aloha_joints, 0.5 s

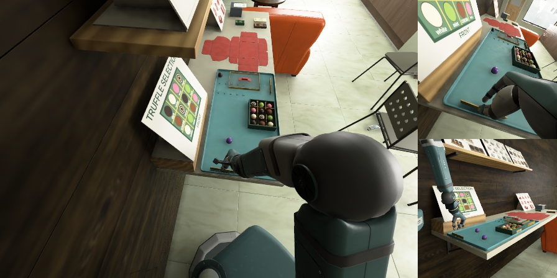R joints -67 34 127 -11 39, 213 449 71, -35 14 -93, 79 58 -21, 2, tips 15 35 125, 16 59 126, 6 44 74. Torso joints 710. Base. Head 55 58. Camera -21 229 797, 30 43 -85, 82 -57 0
[-1.173, 0.587, 2.221, -0.191, 0.681, 0.02, 0.015, 0.035, 0.125, 0.016, 0.059, 0.126, 0.006, 0.044, 0.074, 0.710, 0.000, 0.000, 0.000, 0.959, 1.014]

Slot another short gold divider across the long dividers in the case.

[-1.179, 0.695, 2.192, -0.270, 0.687, 0.00, 0.015, 0.041, 0.125, 0.016, 0.053, 0.126, 0.006, 0.044, 0.075, 0.710, 0.000, 0.000, 0.000, 0.957, 1.014]
